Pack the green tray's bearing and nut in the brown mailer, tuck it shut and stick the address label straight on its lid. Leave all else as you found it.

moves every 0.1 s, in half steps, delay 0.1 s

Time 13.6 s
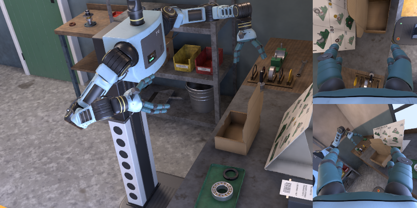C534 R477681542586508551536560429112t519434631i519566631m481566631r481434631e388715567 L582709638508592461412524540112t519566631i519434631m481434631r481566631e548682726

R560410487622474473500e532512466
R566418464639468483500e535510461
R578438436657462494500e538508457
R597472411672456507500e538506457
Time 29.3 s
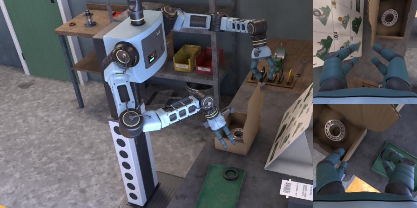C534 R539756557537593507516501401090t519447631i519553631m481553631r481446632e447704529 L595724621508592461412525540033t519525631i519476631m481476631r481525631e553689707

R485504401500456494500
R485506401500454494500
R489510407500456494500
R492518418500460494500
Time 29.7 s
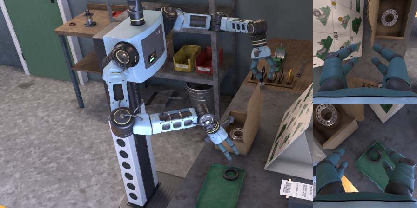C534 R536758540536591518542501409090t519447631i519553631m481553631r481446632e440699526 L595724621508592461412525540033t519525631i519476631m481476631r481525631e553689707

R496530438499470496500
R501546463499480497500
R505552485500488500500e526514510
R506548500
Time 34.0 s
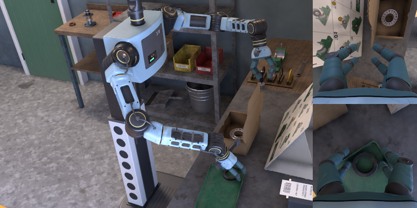C534 R543783534534591525558500419063t519461631i519540631m481541631r481459631e452708533 L595724621508592461412525540033t519525631i519476631m481476631r481525631e553689707

Rt500512498i500479497m500478497r500522497
Rt500522494i500465489m500462489r500538489
Rt500529490i500457481m500452480r500548480
R497502501t500493502i500513503m500496500r500504500
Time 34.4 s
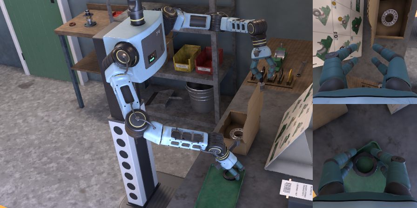C534 R543783534534591524558500419017t519480628i519513626m481537631r481463631e452708533 L595724621508592461412525540033t519525631i519476631m481476631r481525631e553689707

Ri500527508m500495500r500505500
hold
Rm500493500r500507500
Rm500491500r500508500
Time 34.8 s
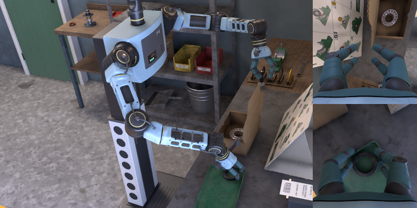C534 R543783534534591524558500419045t519468631i519530631m481538631r481462631e452708533 L595724621508592461412525540033t519525631i519476631m481476631r481525631e553689707

Rr500509500
R497498501m500490500r500510500
R497492501m500489499r500511499
R497474501m500488499r500512499
R497448503m500487499r500513499
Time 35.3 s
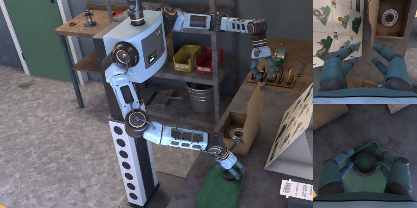C534 R542782534534591524558500419049t519468631i519533631m481538632r481462632e451707532 L595724620508592462412525540033t519525631i519476631m481476631r481525631e553689707

R495424509501504498500m500486498r500514498
R491408522501510498500m500485498
R486408540500520500500m500484498r500515498
R480416559500530500500r500516498
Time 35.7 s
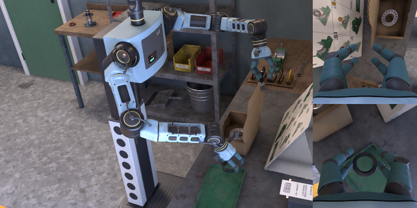C534 R542770536536590523555500416049t519468631i519533631m481538632r481463632e448704529 L595724620508592461412525540033t519525631i519476631m481476631r481525631e553689707

R477424574502538501500m500483497r500517497
R476430583502542501500m500482497e477482487
R475434587502544501500m500481497r500518497
R475436587502546501500m500480496r500519497
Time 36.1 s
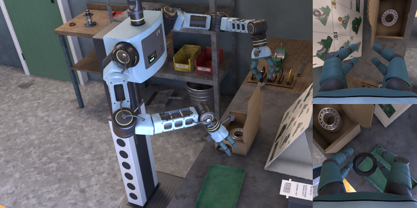C534 R538757548540591515535500406049t519468631i519533631m481537632r481463631e441701526 L595724621508592462412525540033t519525631i519476631m481476631r481525631e553689707

R483444589502544501500
R499458590500542500500m500479496r500520496
R524482591500536500500m500478496r500521496
R551506593500532500500m500477495r500522496
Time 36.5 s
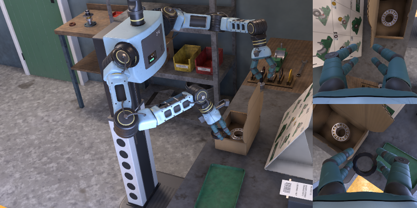C534 R537749563542591504510500401049t519468631i519533631m481537631r481463631e443701527 L594724621508592462412525540033t519525631i519476631m481476631r481525631e553689707

R571526595502528501500
R583536597502524501500m500476495r500523495e608542577
R583540597500522500500r500524495e604534585
R582540593501520498500m500475495r500525495e596524588
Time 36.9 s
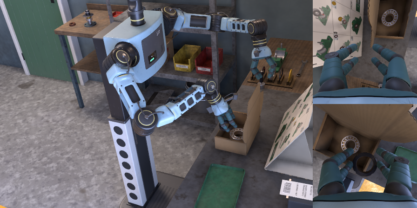C534 R551754580542591497492500400049t519468631i519533631m481537631r481463631e464711540 L595724621508592462412525540033t519525631i519476631m481476631r481525631e553689707

R569536580501518498500m500474494r500525494
R552526560501512498500r500526494
R532516539501508498500m500473494r500527494
R516508517m500472493r500527493
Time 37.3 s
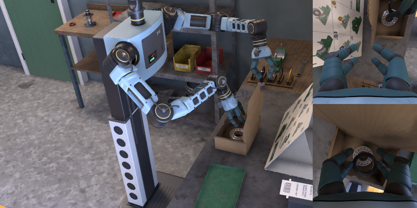C534 R561759592542591493483500401049t519468631i519533631m481537631r481463631e475713553 L595724621508592461412525540033t519525631i519476631m481476631r481525631e553689707

Rr500528493
R498500499m500471493r500529493
Rm500470492r500529492
Rr500530492
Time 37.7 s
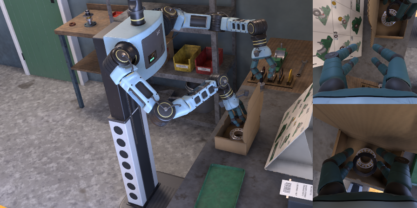C534 R562760593542590493483500402049t519468631i519533631m481537631r481463631e475714554 L595724621508592461412525540033t519525631i519476631m481476631r481525631e553689707

Rm500469492
Rm500468491r500531492
R496498499r500532491
Rm500467491
Rm500466490r500533491
Rr500533490
Rm500465490r500534490
Rm500465489
Rm500464489r500535490
R496500499r500535489
R496510499m500463488r500536489
R496526499m500462488r500537488
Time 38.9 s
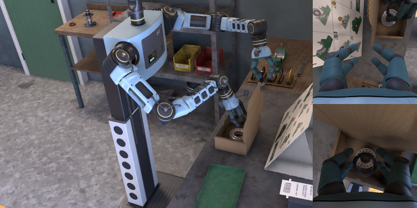C534 R562760593542590493483500401049t519468631i519533631m481537631r481463631e475714553 L595724621508592461412525540033t519525631i519476631m481476631r481525631e553689707

R498550499497500501500
R498568499r500538488
R498570499m500461487
R498560499r500538487e498510512
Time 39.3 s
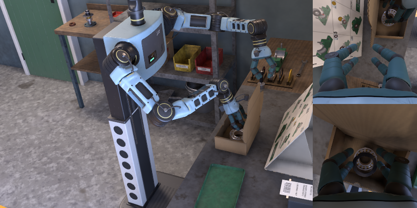C534 R562767592541591492483499401049t519468631i519533631m481537631r481464631e475716555 L595724621508592461412525540033t519525631i519476631m481476631r481525631e553689707

R496542499m500460487r500539487
R496526499
Rr500540487
Rm500459486
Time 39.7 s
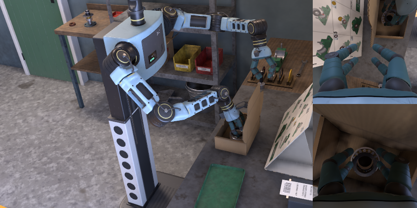C534 R562776592541591492483499401049t519468631i519533631m481537631r481464631e474717557 L595724621508592461412525540033t519525631i519476631m481476631r481525631e553689707

hold
Rm500458486r500541486
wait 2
Rt500487500i500513500m500468492r500531492
Rt500480500i500519500m500476497r500523497
Rm500478498r500521498
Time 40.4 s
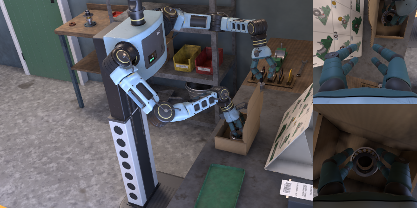C534 R562777592542591492483499401054t519465632i519535631m481537631r481463631e474717557 L595724621508592461412525540033t519525631i519476631m481476631r481525631e553689707

Rt500491499m500481498r500518499
Rm500484499r500515499
Rm500487500r500513500
Rm500490500r500510500
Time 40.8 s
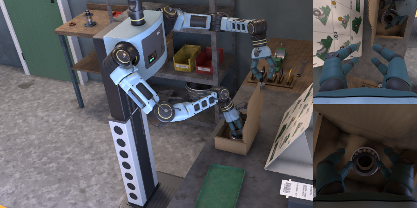C534 R562777592542591492483499401087t519448631i519551631m481537632r481462632e474717557 L595724621508592461412525540033t519525631i519476631m481476631r481525631e553689707

Rm500492500r500508500
Rm500495499r500505500
Rm500498499r500502500
Rm500501499r500500499
Rm500503499r500497499
Rm500505499r500495499
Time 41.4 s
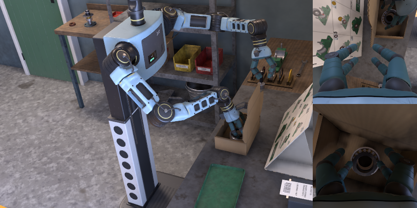C534 R562777592541591492483499401088t519448631i519552631m481539632r481460632e474717557 L595724621508592461412525540033t519525631i519476631m481476631r481525631e553689707

Rm500508499r500492499
Rm500510499r500490499
Rm500509499r500491499
hold
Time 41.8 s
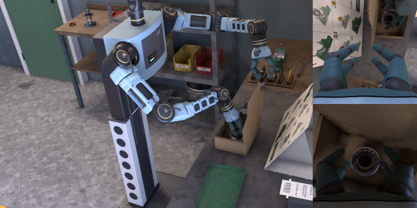C534 R562776592541591492483499401088t519448631i519552631m481547631r481453632e474717557 L595724621508592461412525540033t519525631i519476631m481476631r481525631e553689707

hold
R496496499
R496492499
R498480499
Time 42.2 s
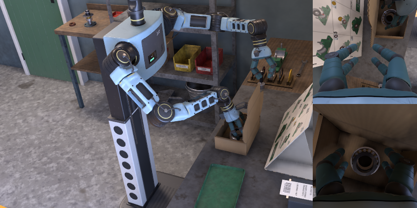C534 R562776592541591492483499401088t519448631i519552631m481551631r481449631e474717557 L595724621508592461412525540033t519525631i519476631m481476631r481525631e553689707

R498464499
R498446499
R496434499
R496436499
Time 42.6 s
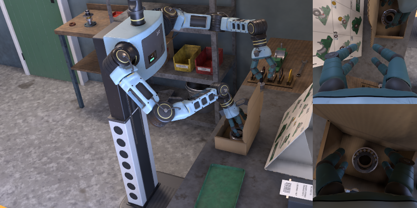C534 R562770592542591492483499401088t519448631i519552631m481551631r481448631e474717556 L595724621508592461412525540033t519525631i519476631m481476631r481525631e553689707

R497446501
R498462499
hold
hold
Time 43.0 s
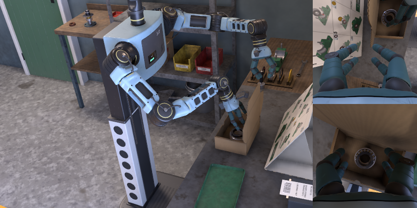C534 R562762592542591492483499401088t519448631i519552631m481551631r481448631e475715554 L595724621508592461412525540033t519525631i519476631m481476631r481525631e553689707

hold
hold
R489488495500496500500t500512500i500489500m500487500r500512500e498490487 L496504499
R477474487498490499500 L495510496
R461450471496482501500t500512500i500489500m500487500r500512500 L492522493
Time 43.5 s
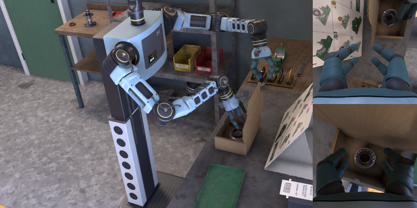C534 R561759591542591493485499401072t519456631i519545631m481543631r481456631e474713552 L595725621508592461412525540033t519525631i519476631m481476631r481525631e553689707

R443430459494474500500t500512500i500489500m500488500r500512500 L489532488500498500500
R432414450492466500500t500512500i500489500m500488500r500512500 L487538488
R425406443489462501500t500512500i500488500m500488500r500512500 L487540488
R430408443489460501500t500505500i500489500m500495500r500506500e446450425 L488534490
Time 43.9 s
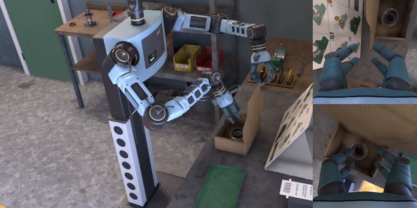C534 R553748585543590496500496400049t519469631i519534631m481532631r481467631e469711544 L594730619508592462411524540033t519525631i519476631m481476631r481525631e553691707

R441416442489460501500t500505500i500495500m500495500r500505500 L492524493
R463436443489458501500t500501500m500499500r500501500 L495512496
R486456443489456501500t500508498i500489497m500488497r500512497
R507472444489456501500t500502500i500497500m500498500r500503500
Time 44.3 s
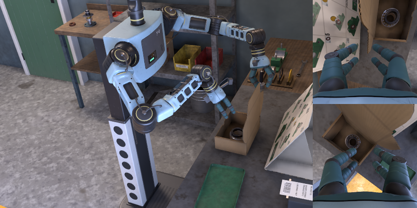C534 R544735575544590500523489403037t519474631i519527631m481527631r481473631e460702532 L592734618508592462411525539033t519525631i519476631m481476631r481525631e552693706

R517482445489456501500t500507498i500488497m500489497r500511497
R523486446489456501500t500498501i500502501m500503501r500498501
R525488445489456501500i500503501r500497501
R525490445487456500500
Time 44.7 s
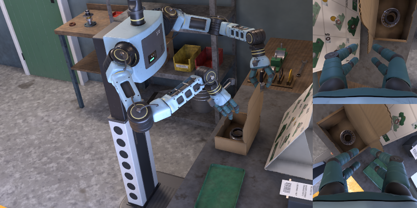C534 R547732566542590506548484414026t519478630i519520630m481520630r481479630e457698528 L593734618508592462411525539033t519525631i519476631m481476631r481525631e552693706

R525490445488456498500 L497500501
R525490447488456498500
R524490449490458499500i500501500
R524498455490462499500
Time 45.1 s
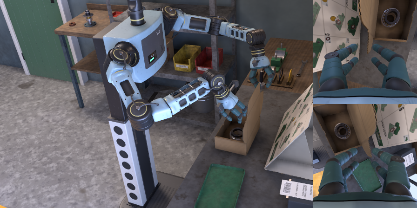C534 R552731556540591511570478433032t519476631i519524631m481524631r481476631e458694527 L593734618508592462411525539033t519525631i519476631m481476631r481525631e552693706

R521510465492466500500
R517518480494476500500
R511522493496486499500
R504516499496494499500
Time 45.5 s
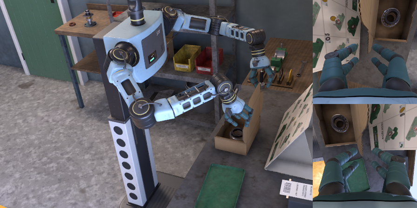C534 R556733551537592514580476445032t519476631i519524631m481524631r481476631e460693528 L593734618508592462411525539033t519525631i519476631m481476631r481525631e552693706

hold
hold
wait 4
R499498504
hold
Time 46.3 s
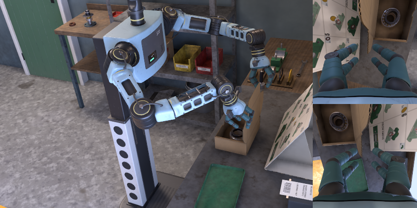C534 R556734551538592514581475447032t519476631i519524631m481524631r481476631e461694528 L593734618508592462411525539033t519525631i519476631m481476631r481525631e552693706

hold
hold
R499508504t500505500i500494500m500496500r500505500 L496506499t500495500i500505500m500505500r500494500
R500518506 L495518496
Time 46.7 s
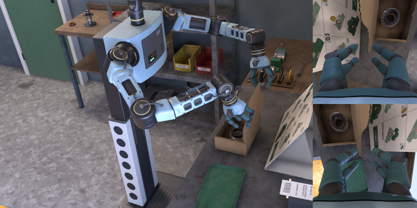C534 R556734551538592514581475447032t519476631i519524631m481524631r481476631e461694528 L593734618508592462411525539032t519524631i519476631m481476631r481524631e552693706

R501534511t500505500m500495500r500505500 L492534491t500495500i500505500m500505500r500494500
R504544514t500505500i500494500m500496500r500505500 L491544489t500495500i500505500m500505500r500494500
R504548514t500505500i500494500m500496500r500505500 L492548487t500495500i500505500m500505500r500494500
R504544514t500505500i500494500m500496500r500505500e508512509 L491544489t500495500i500505500m500505500r500494500
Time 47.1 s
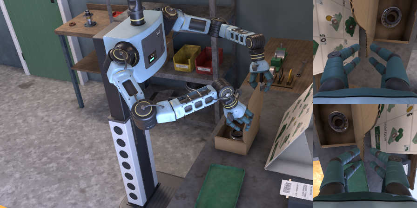C534 R557740553537592514581475447018t519483631i519517631m481519631r481482631e461696529 L592740616508592462411524539019t519518631i519482631m481482631r481517631e552695705

R502532513502502501500t500505500i500494500m500496500r500505500 L492534491498498499500t500495500i500505500m500505500r500494500
R501522511502504501500t500505500i500494500m500496500r500505500 L491524495499494502500t500495500i500505500m500505500r500494500
R496512507505514506500t500505500i500494500m500496500r500505500 L490512497501486504500t500495500i500505500m500505500r500494500
R493506508508524509500t500505500i500494500m500496500r500505500 L489504501503478509500t500495500i500505500m500505500r500494500
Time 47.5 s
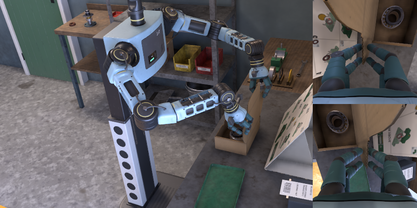C534 R558746555537592514580476445005t519489631i519510631m481514631r481488631e462698531 L591746615508592462410524538007t519511631i519488631m481488631r481510631e551698704

R489502509511532512500t500505500i500494500m500496500r500505500 L487500502504468514500t500495500i500505500m500505500r500495500e503496490
R488500511512538514500t500503500i500499499m500501500r500505500 L484498503505462518500t500500499i500505500m500501500
R488498511512540514500t500502499i500496498m500499499r500501499 L484498503504460520500t500497499i500503499m500505498r500496498
R488500513514542515500t500506497i500489495m500491497r500507497 L483500501504460520500t500492496i500509495m500513494r500489494
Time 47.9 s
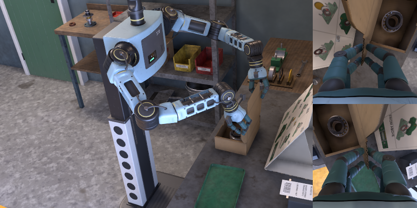C534 R556746556533593513570485430000t519492632i519509632m481514631r481493631e463698531 L589746615507593465403515521001t518510631i519492632m481489632r481506632e551698703

R488500513515542513500t500511494i500482491m500482492r500513492 L483500501502458520500t500487495i500515492m500520490r500484491
R487500515515542511500t500513493i500479489m500479490r500516491 L481500500500458519500t500486493i500517490m500522488r500483490
R488500517517542507500m500481491 L479500502497458518500i500516492r500484491
R488500517519542506500r500513493 L479500500495458517500m500521489
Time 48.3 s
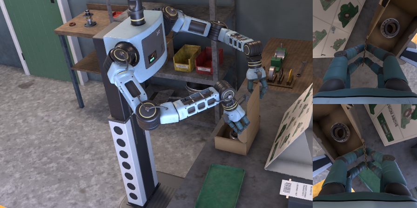C534 R555747558529595513551496414000t519493631i519507631m481511630r481497629e464699532 L586747615505595468400504497000t518508631i519494630m481490631r481504630e551699702

R488500517520542504500 L477500499492456519500
R488500519520542502500 L477500499492456519500
R488500519520542498500 L478500497489458515500
R487502521518542495500 L476502497485458514500
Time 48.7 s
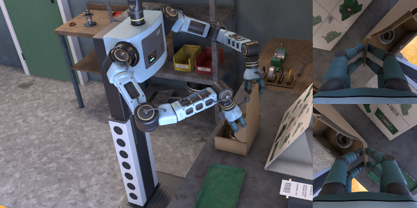C534 R553747561531594516528508404000t518493631i519507631m481510630r481496629e462702533 L583747615503594466404493472000t518508631i519494630m481491631r481504630e549701704

R489504522519542491500e472514496 L476504497480458511500
R488504524521540488500 L473504498478458510500
R488506524519540485500m500484492 L474504496477460507500e480514536
R488506524518540483500 L474506496477460507500
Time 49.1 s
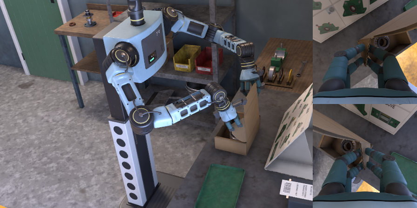C534 R551748564539590517504517402000t518493631i519507631m481510630r481496630e457704532 L579747615507590458415483450000t518508631i519494630m481491630r481505631e547704708

R488508524517538480500 L474508496474462504500
R486510525516536476500m500485493r500516491 L471510497471464499500t500488494i500516491m500519491r500482490
R486512525513534471500 L471512497468466496500
R486514525512532468500 L471514497467468492500
